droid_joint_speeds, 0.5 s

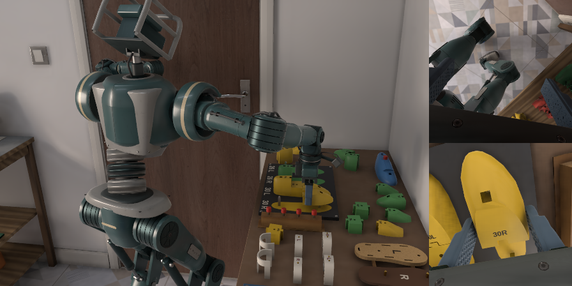R joints 80 120 -100 121 -95 71 -109, 198 -520 54, 0 1 -100, -94 -34 -1, 60. L joints 96 41 -78 142 106 -96 147, 250 120 202, 0 -1 -100, 70 -71 1, 110. Torso joints 345. Base. Camera -978 -927 716, 78 51 -36, 53 -85 -4

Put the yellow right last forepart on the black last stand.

[0.04, 0.00, -0.01, 0.00, -0.01, 0.02, 0.00, 0.57, 0.01, 0.00, 0.01, 0.00, 0.01, 0.00, 0.00, 0.00, -0.003, 0.000, 0.000, 0.000]
